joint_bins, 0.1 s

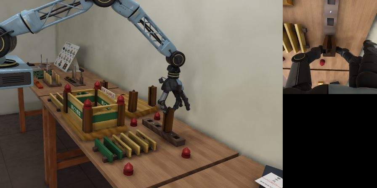R joints 23 58 1 74 -1 48 -21, 814 -317 163, 0 0 -100, 100 -2 0, 31, tips 0 -29 175, 30 108 169, 0 25 177, -30 108 169. Torso joints 666. Base. Camera -97 -1284 648, 57 77 -30, 82 -57 7

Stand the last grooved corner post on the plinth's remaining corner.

128 127 128 128 128 129 128 27 128 128 128 128 126 129 128 128 128 128 126 129 128 128 128 128
